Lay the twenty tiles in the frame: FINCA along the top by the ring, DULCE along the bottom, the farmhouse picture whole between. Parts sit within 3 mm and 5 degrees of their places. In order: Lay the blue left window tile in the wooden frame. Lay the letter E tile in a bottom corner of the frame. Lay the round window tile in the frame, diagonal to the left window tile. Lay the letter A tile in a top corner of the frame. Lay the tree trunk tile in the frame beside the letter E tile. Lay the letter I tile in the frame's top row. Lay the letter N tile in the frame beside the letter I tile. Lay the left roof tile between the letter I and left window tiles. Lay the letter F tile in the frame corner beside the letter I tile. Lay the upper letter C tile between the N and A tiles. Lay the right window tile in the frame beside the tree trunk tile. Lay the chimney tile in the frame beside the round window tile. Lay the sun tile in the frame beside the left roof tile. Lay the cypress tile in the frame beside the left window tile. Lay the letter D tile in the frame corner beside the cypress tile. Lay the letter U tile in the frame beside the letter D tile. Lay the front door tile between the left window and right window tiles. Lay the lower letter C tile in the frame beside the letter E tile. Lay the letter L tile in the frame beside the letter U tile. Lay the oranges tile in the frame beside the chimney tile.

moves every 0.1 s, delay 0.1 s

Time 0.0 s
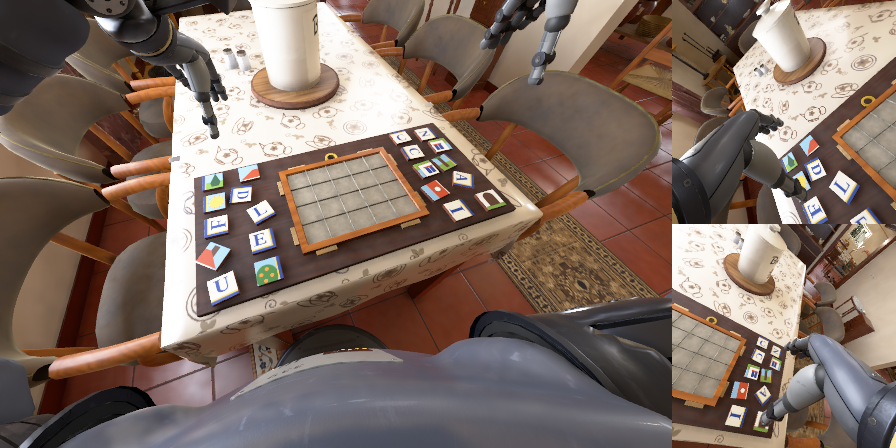C557 R565536347500600500483500599096t515488623i521606624m504606625r487607622l472604602e621502262 L447558348500600500517500402096t515512623i521394624m504394625r487393622l472396602e386539286

hold
B499500505
B495500518
L499500499 B490500536
R498499499 B486499552
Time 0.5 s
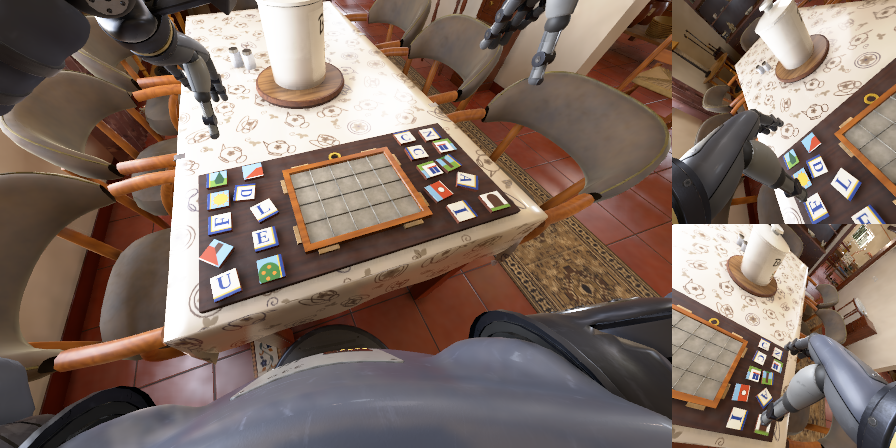C557 R565536347500600500483500599096t515488623i521606624m504606625r487607622l472604602e621502260 L447558348500600500517500402096t515512623i521394624m504394625r487393622l472396602e386539288

B483499563
R498499499 L498499499 B481499567
B481499566
B484499560
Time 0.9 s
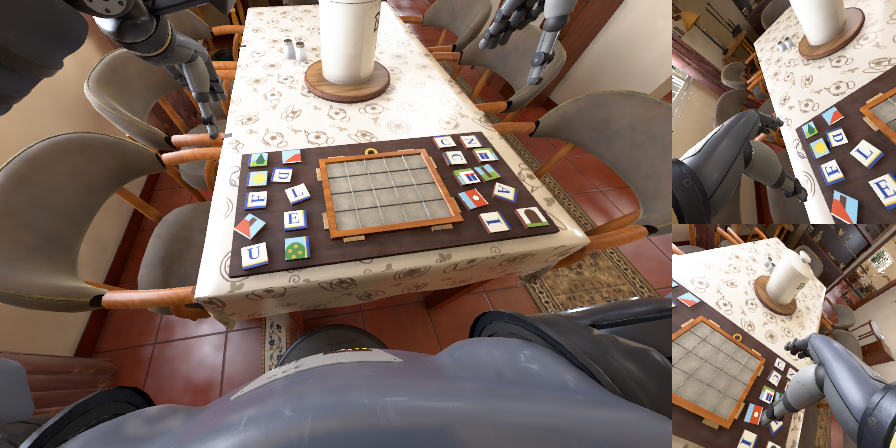C557 R565536347500600500483500599096t515488623i521606624m504606625r487607622l472604602e622501260 L447558348500600500517500402096t515512623i521394624m504394625r487393622l472396602e387539290

R500500500 B487499548
B491500531
R501501501 L501501501 B496500514
R503500500 L503500501 B500500511
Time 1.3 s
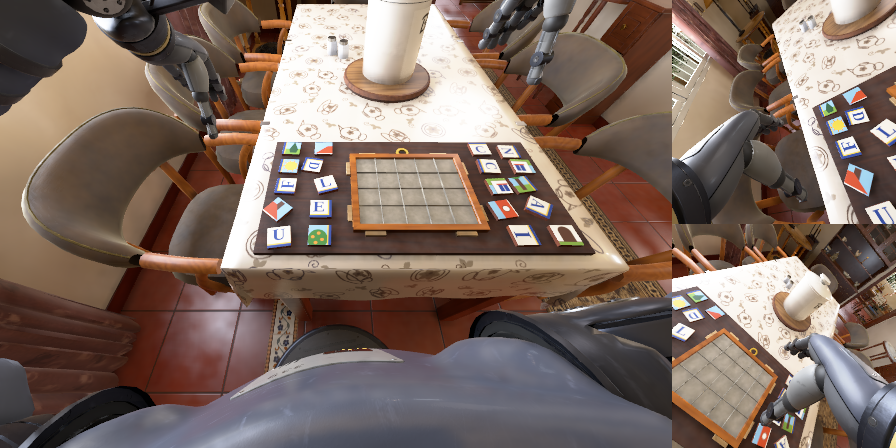C557 R565536347500600500483500599096t515488623i521606624m504606625r487607622l472604602e621501262 L447558348500600500517500402096t515512623i521394624m504394625r487393622l472396602e386539286

B502500523
L499500501 B503500541
R496500500 B504500556
R496499500 L496501499 B505500564
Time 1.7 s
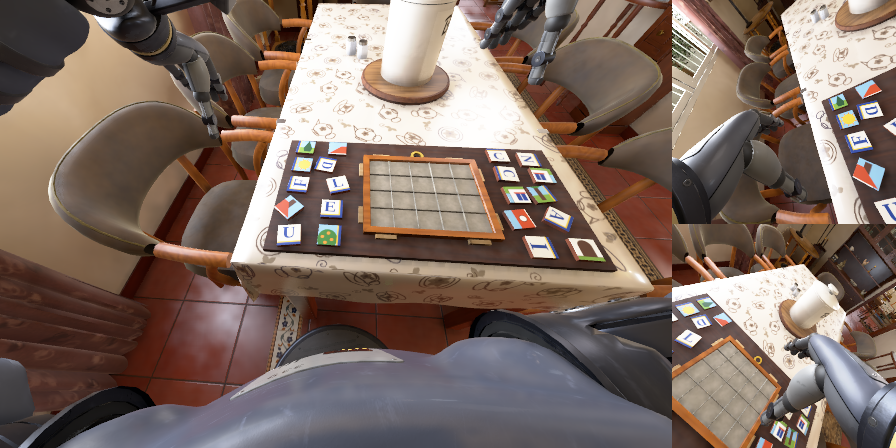C557 R565536347500600500483500599096t515488623i521606624m504606625r487607622l472604602e622502259 L447558348500600500517500402096t515512623i521394624m504394625r487393622l472396602e386539288

B505500566
B505500561
B504500551
B503500536
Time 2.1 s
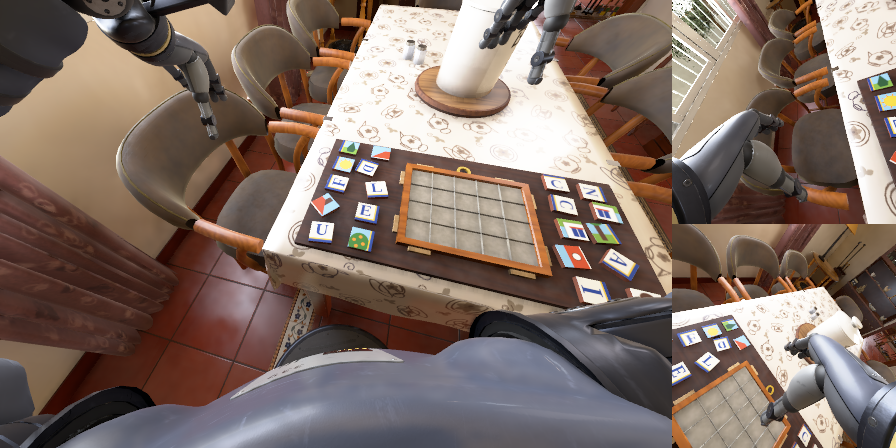C557 R565536347500600500483500599096t515488623i521606624m504606625r487607622l472604602e622501259 L447558348500600500517500402096t515512623i521394624m504394625r487393622l472396602e387539288

R501500499 L501499500 B502500518
L502499500
R503500499 L503499500
hold
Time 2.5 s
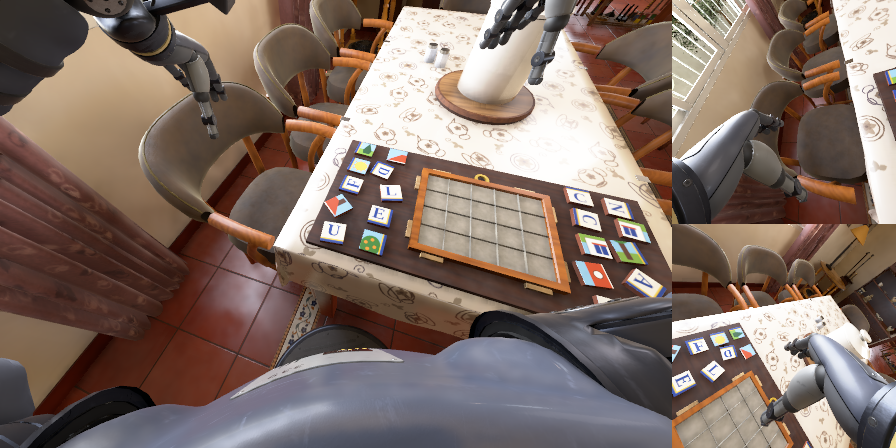C557 R565536347500600500483500599096t515488623i521606624m504606625r487607622l472604602e621501262 L447558348500600500517500401096t515512623i521394624m504394625r487393622l472396602e385539286

hold
R499500500
hold
hold
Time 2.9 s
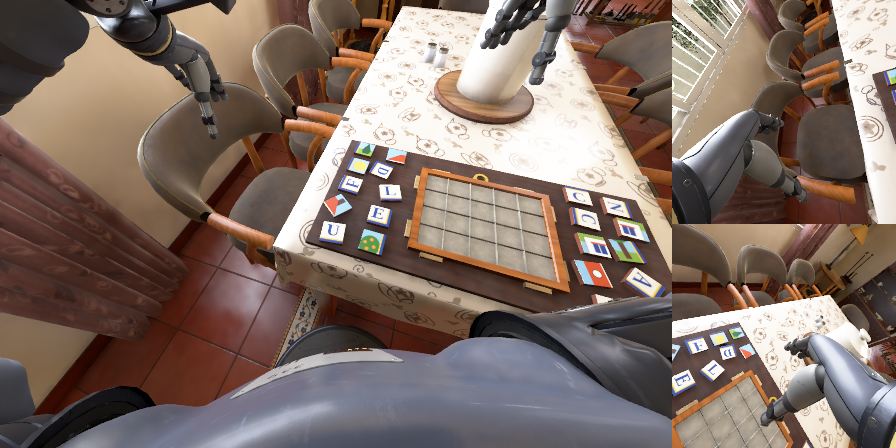C557 R566536347500600500483500599096t515488623i521606624m504606625r487607622l472604602e621502262 L447558348500600500517500402096t515512623i521394624m504394625r487393622l472396602e386539286

hold
R500498500 L500498500
R500493500e500493500 L500493500e500493500
R500486500e500486500 L500486500e500486500
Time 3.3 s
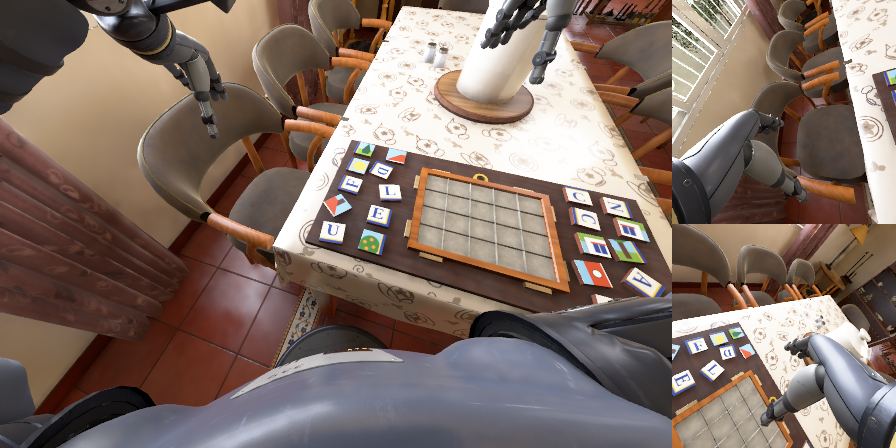C557 R566536347500600500483500598096t515488623i521606624m504606625r487607622l472604602e621502262 L447557348500600500517500402096t515512623i521394624m504394625r487393622l472396602e386539286

R500480499e500480500 L500481499e500481500
R500476499e499478500 L500477499e500478500
R500473500e498477500 L500473500e501476500
R499477500e499479500 L500477500e501479500
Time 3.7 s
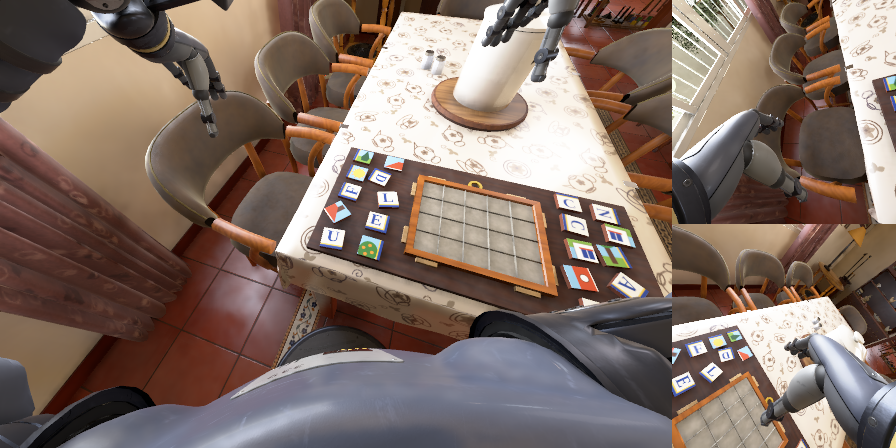C557 R566535347500600500483500598096t515488623i521606624m504606625r487607622l472604602e621502262 L447556348500600500517500402096t515512623i521394624m504394625r487393622l472396602e386540286

R500480500e500480500 L500480500e500481500
R500481500e501480500 L500481500e500480500
R500479500e501479500 L500479500e500479500
R500479500e500479500 L500479500e500479500
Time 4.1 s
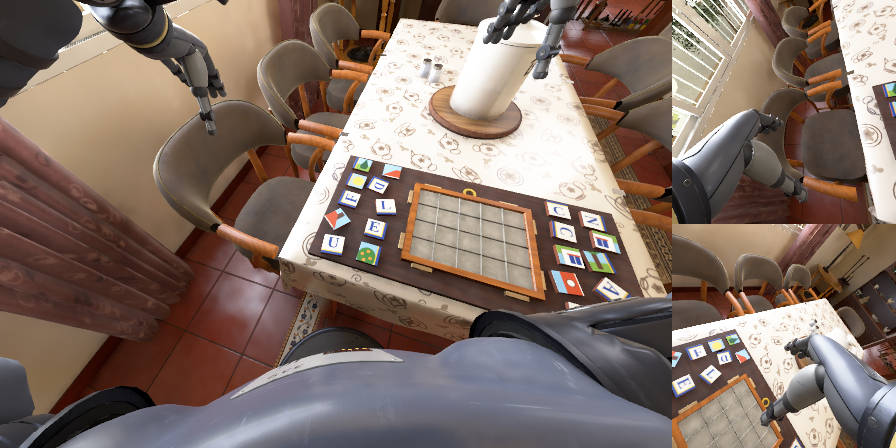C557 R565534347500600500483500599096t515488623i521606624m504606625r487607622l472604602e621502262 L447556348500600500517500402096t515512623i521394624m504394625r487393622l472396602e386539286

R500479500e500479500 L500479500e500479500
R500479500e500479500 L500479500e500479500
R500480500e500479500 L500480500e500479500
R500480500e500480500 L500480500e500480500
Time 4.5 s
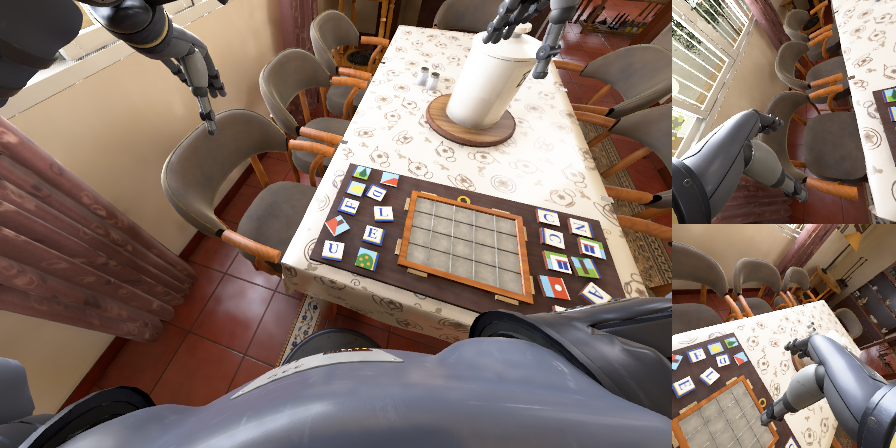C557 R565534347500600500483500599096t515488623i521606624m504606625r487607622l472604602e621502262 L447556348500600500517500402096t515512623i521394624m504394625r487393622l472396602e386539286

R500479499e500480500 L500480500e500480500
R500479499e500480500 L500479500e500480500
R500480500e500480500 L500480499e500480500
R500483500e501481500 L500483499e499481500
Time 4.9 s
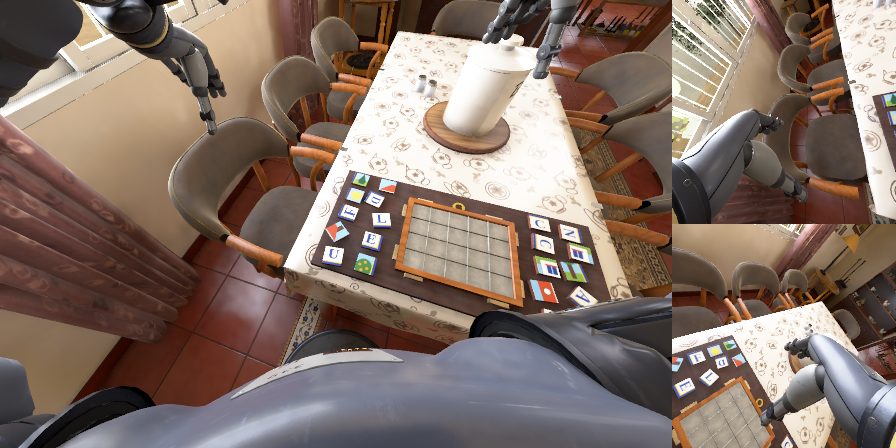C557 R565534347500600500483500599096t515488623i521606624m504606625r487607622l472604602e621502262 L447556348500600500517500402096t515512623i521394624m504394625r487393622l472396602e386539286

R500488500e502483500 L500488500e498484499
R500494500 L500494500
hold
hold
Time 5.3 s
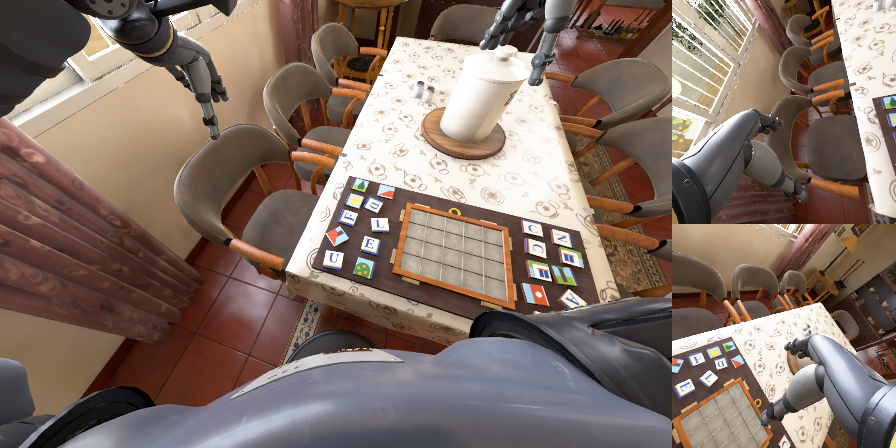C557 R566536347500600500483500599096t515488623i521606624m504606625r487607622l472604602e621502262 L447558348500600500517500401096t515512623i521394624m504394625r487393622l472396602e386539286

hold
hold
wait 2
Ri501500500m501500500r500484501l500495502
Ri502500500r500456492l502471507
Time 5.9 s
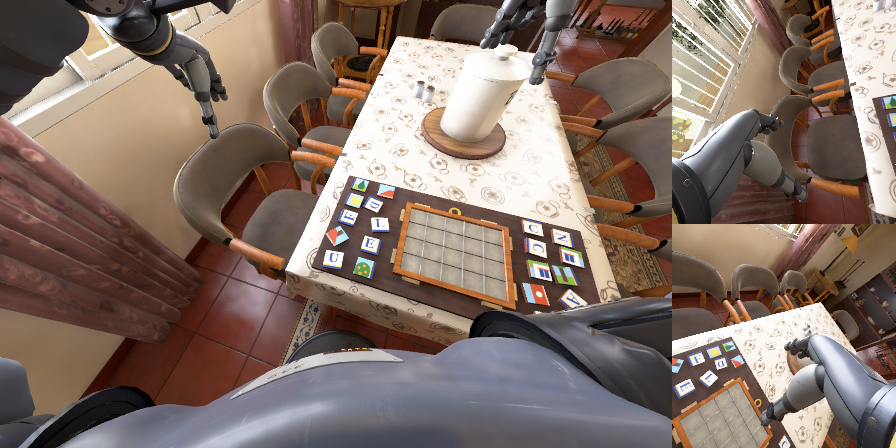C557 R566536347500600500483500599096t515488623i521606624m504606625r487607622l472604602e621502262 L447558348500600500517500402096t515512623i521394624m504394625r487393622l472396602e386539286

Rm502500500r502437465l506442492
Ri502500500r503451448l507441464
Rr503477456l505465455
Rl501491468
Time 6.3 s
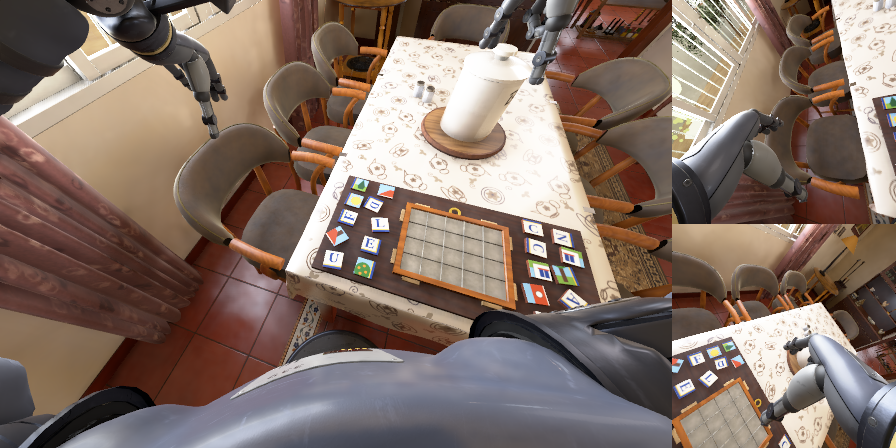C557 R566536347500600500483500599096t515488623i523605624m506606625r490541581l479540585e621502262 L447558348500600500517500402096t515512623i521394624m504394625r487393622l472396602e386539286

Rr500500495l500500488
Rr500500496l501500494
R501499500
R505498503501501500500r500500498l500501497
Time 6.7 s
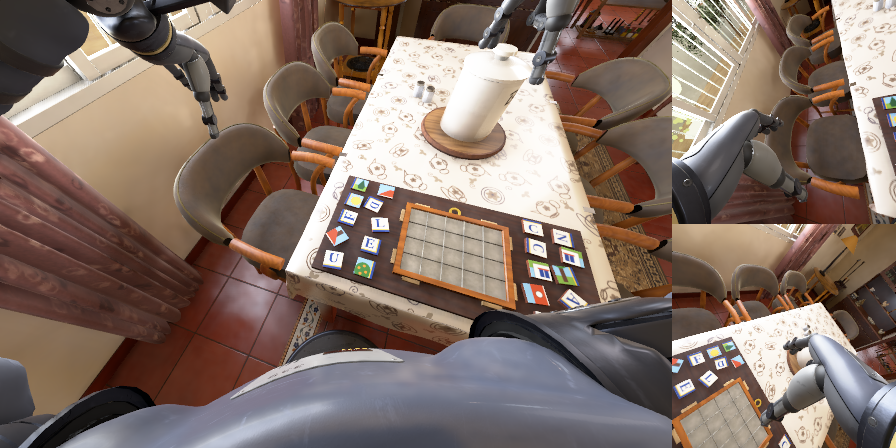C557 R566536347500600500483500599096t515488623i524605624m506606625r490540568l479538562e621502262 L447558348500600500517500402096t515512623i521394624m504394625r487393622l472396602e386539286

R510497506503503500500r500500499e506508502
R517496510504504501500e509514503
R524495513505506501500e511519503
R532494516507509501500e513523503
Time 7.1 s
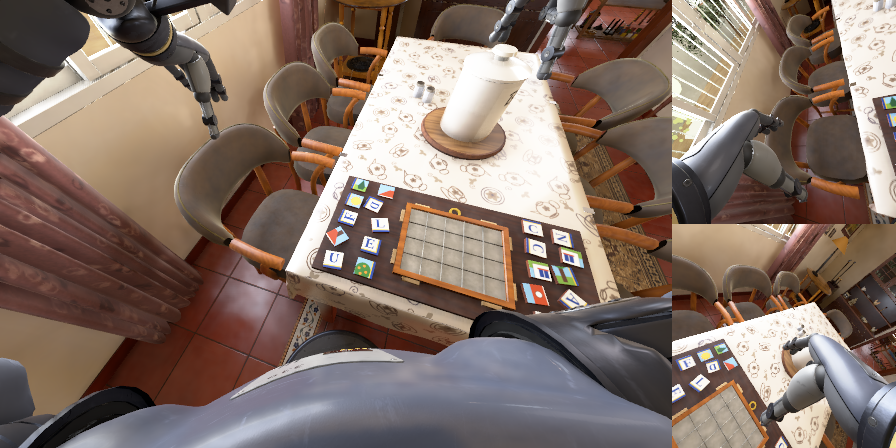C557 R571535350499600504487496599096t515488623i524605624m506606625r490540566l479539560e623505262 L447558348500600500517500402096t515512623i521394624m504394625r487393622l472396602e386539286

R539493518508511501500e514528504
R547495520508513502500e515533504
R556498520508516502500e515538505
R564503518508520503500e514542504
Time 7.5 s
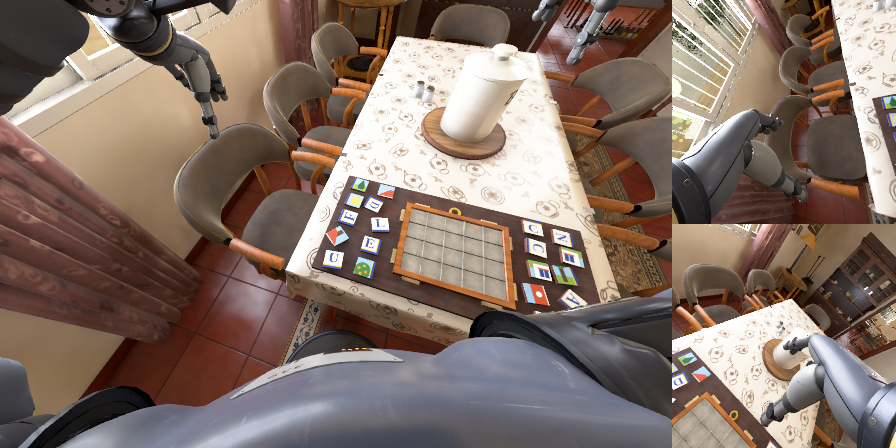C557 R589532358498599516505484599096t515488623i524605624m506606625r490540566l479539560e629517264 L447558348500600500517500402096t515512623i521394624m504394625r487393622l472396602e386539286

R571509515508523504500e513549503
R577517511507526505500e510552504 L500500500
R582526506505528505500
R585538499502531506500
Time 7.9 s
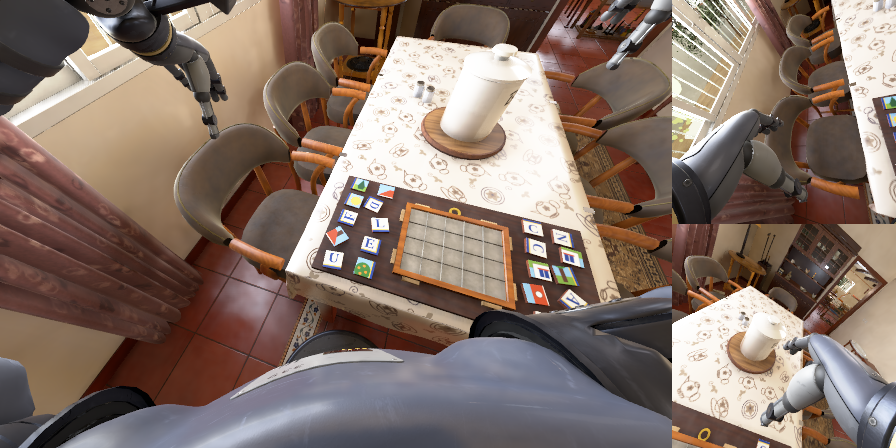C557 R620537364499596527539476589096t515488623i524605624m506606625r490540566l479539560e635537266 L447558348500600500517500402096t515512623i521394624m504394625r487393622l472396602e386539286

R584551490499533507500e499558501
R581561482497534508500e494559501
R576568475497535508500e490558500
R566568471497534507500e485556501
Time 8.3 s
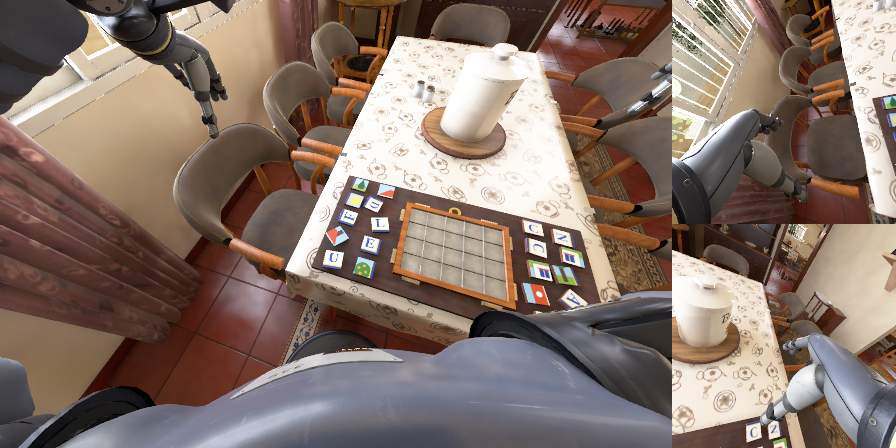C557 R655559359500597526578484560096t515488623i524605624m506606625r490540566l479539560e634562267 L447558348500600500517500402096t515512623i521394624m504394625r487393622l472396602e386539286

R556568468497533506500e482552502
R546565469498531505500e479547504
R536564469497529504500e477543505 L499500500
R526563469496527503500e475539506
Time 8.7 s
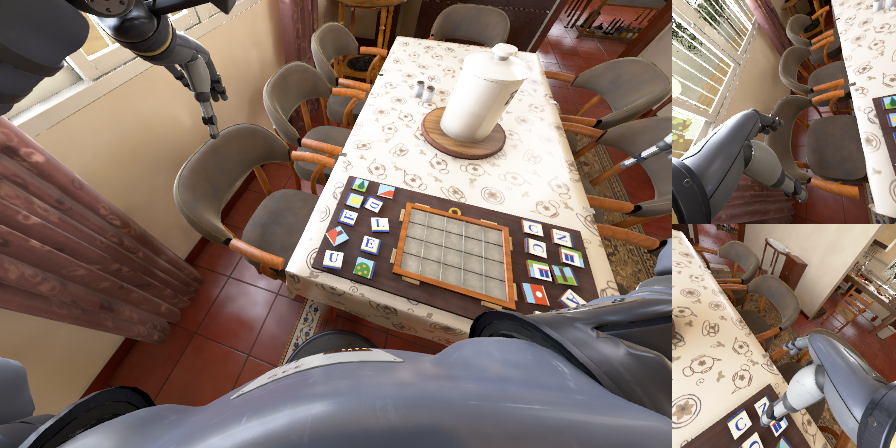C557 R676585347501597523597494524096t515488623i524605624m506606625r490540566l479539560e627584268 L447558348500600500517500402096t515512623i521394624m504394625r487393622l472396602e385539286

R517563469495525503500e474536506
R509560471493522503500e474531507
R502555473492518502500e475527507
R497549476492516502500e476523506
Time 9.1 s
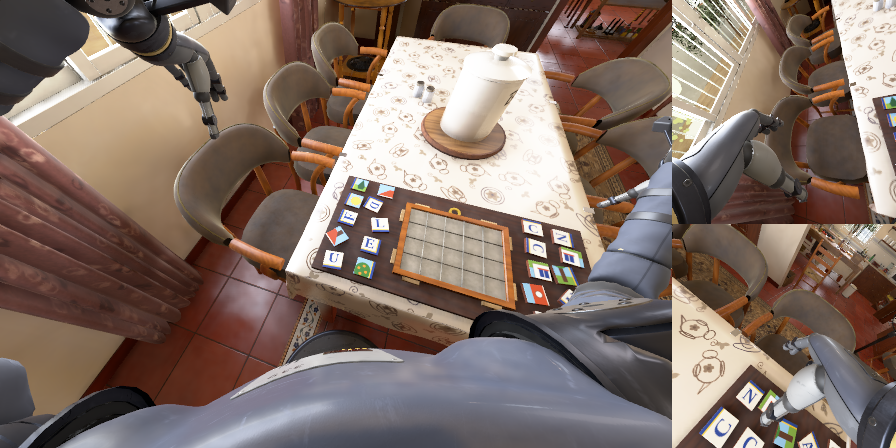C557 R684615333502599513599500484096t515488623i524605624m506606625r490540566l479539560e616600270 L447558348500600500517500402096t515512623i521394624m504394625r487393622l472396602e385539286

R494543479493513502500e478519506
R492535483494510501500e481516505
R492527487494508501500e485512504
R494520490495506501500e490508503
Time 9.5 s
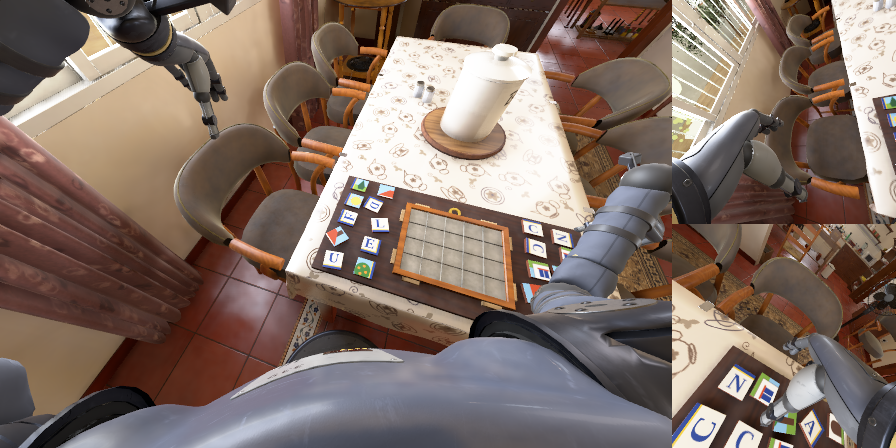C557 R681632324501600504594500467096t515488623i524605624m506606625r490540566l479539560e606608273 L447558348500600500517500402096t515512623i521394624m504394625r487393622l472396602e385539286

R496512494e493504502
R498506497499501500500
hold
hold
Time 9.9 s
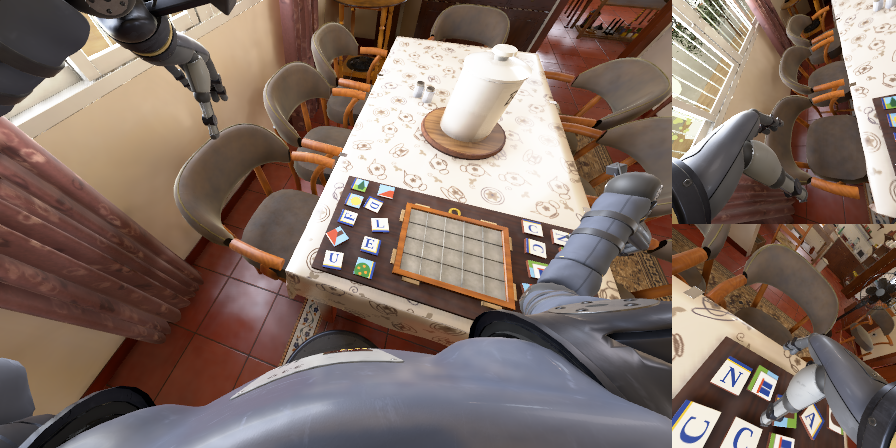C557 R680637321500600500593500463096t515488623i524605624m506606625r490540566l479539560e603611273 L447558348500600500517500402096t515512623i521394624m504394625r487393622l472396602e386539286

hold
R500512500t500505501i500492501m500495500
R500525500t500512501i500485501m500488500
R499529500i500486501m500488500
R500523500t500511500i500496500m500488500
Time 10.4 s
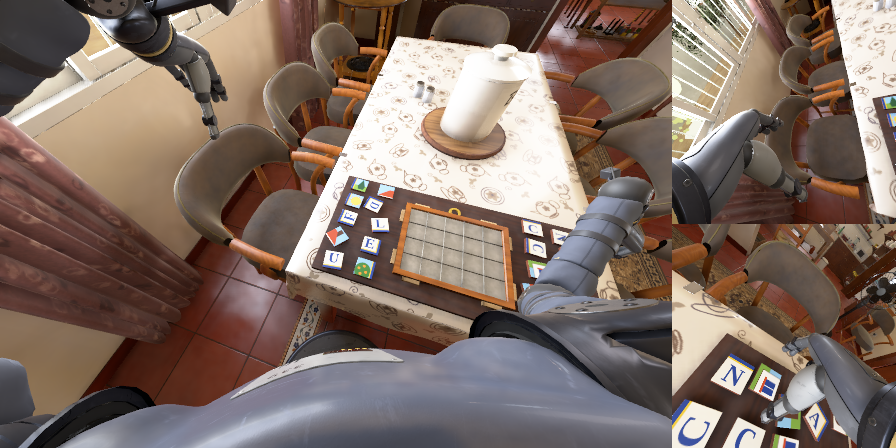C557 R680642321500600500593500463092t515493624i524597626m506601625r490540566l479539560e602612273 L447558348500600500517500402096t515512623i521394624m504394625r487393622l472396602e386539286

R500515500i500497500m500495500
R500507500t500502500i500500499m500499500
Rt500506501i500495500m500498500r500500499l500500499
Rt500501500i500499500r500501500
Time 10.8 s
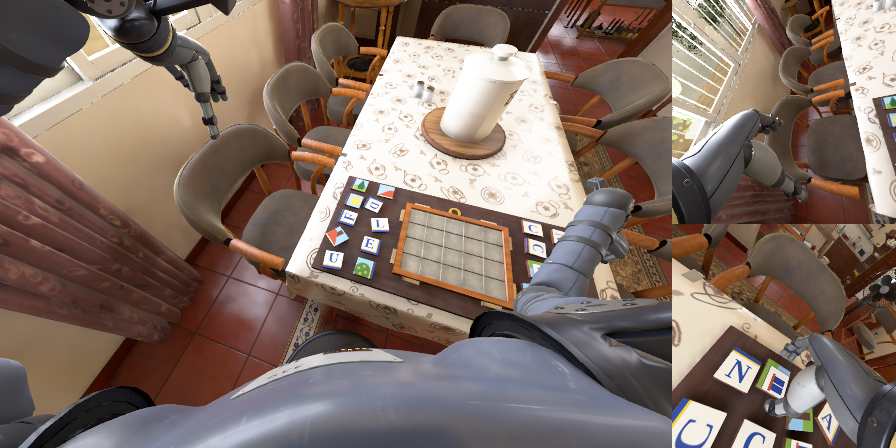C557 R680649321500600500593500463073t515503624i524591626m506591625r490540566l479539560e601613272 L447558348500600500517500402096t515512623i521394624m504394625r487393622l472396602e385539286

R499500500
hold
Rl500500501
hold
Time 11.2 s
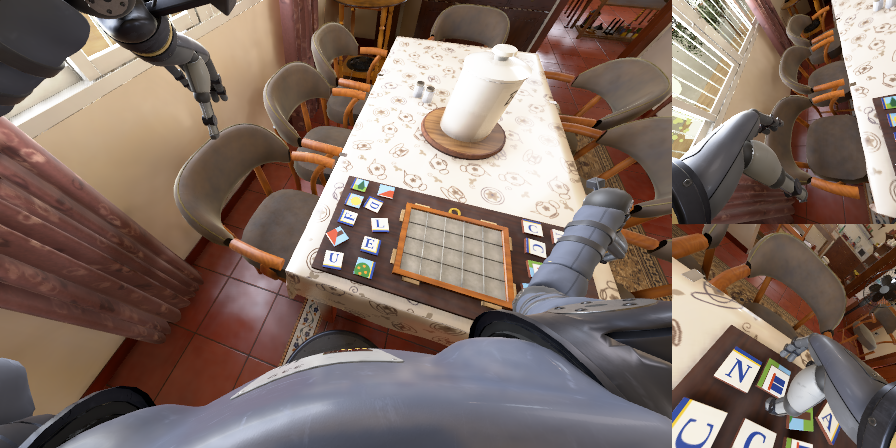C557 R680649321500600500593500463070t515504624i524589625m506589625r490541566l478539559e601613272 L447558348500600500517500402096t515512623i521394624m504394625r487393622l472396602e385539286

R501501499
R502506498
R502511497500501500500
R501513498r500499500
R500513499
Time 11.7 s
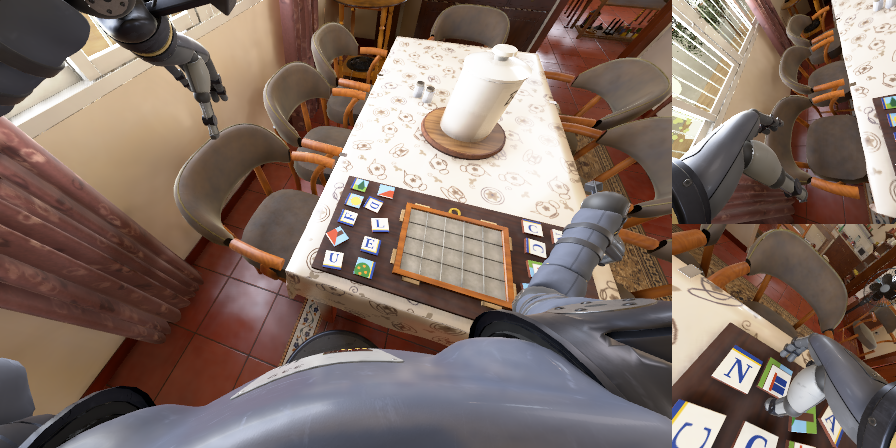C557 R680652321500600500593500463070t515504624i524589625m506589625r490541566l478539560e600613272 L447558348500600500517500402096t515512623i521394624m504394625r487393622l472396602e385539286

R500511500
R500507500
R500503500
hold
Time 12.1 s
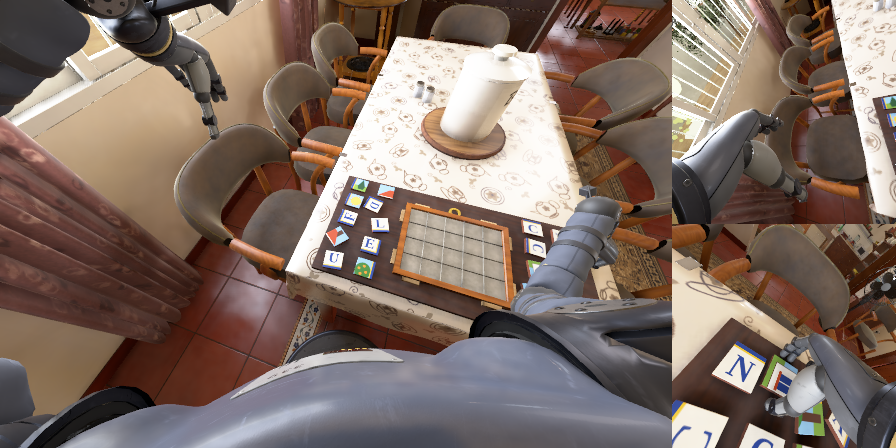C557 R681656321501600500593499462070t515504624i524589625m506589625r490540566l478539560e600614272 L447558348500600500517500402096t515512623i521394624m504394625r487393622l472396602e386539286

hold
R500501500500500501500t500505500i500496500m500496500
R500499500t500506500i500495500m500495500
Rt500506500
Rt500505500i500495500m500495500
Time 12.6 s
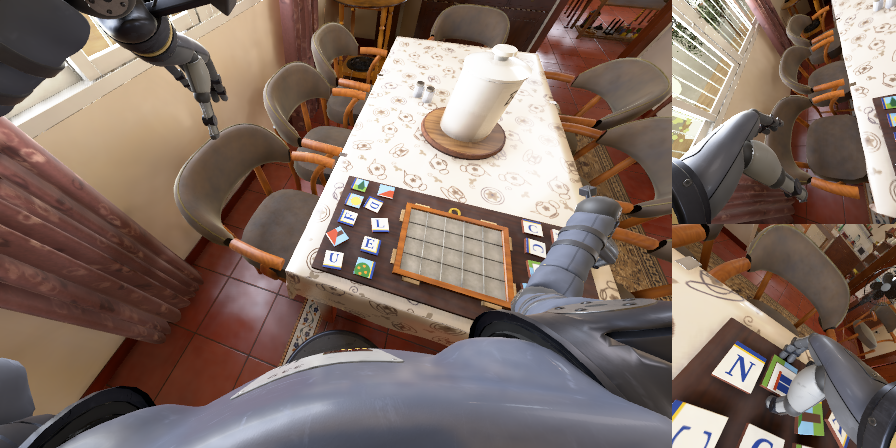C557 R680656321500600500593500462062t515508624i524585625m506586625r490540566l478539560e600614272 L447558348500600500517500402096t515512623i521394624m504394625r487393622l472396602e385539286

Rt500505500i500495500m500495500
Ri500495500m500495500
Rt500504500i500495500m500495500
Rt500499500i499500500m500499500
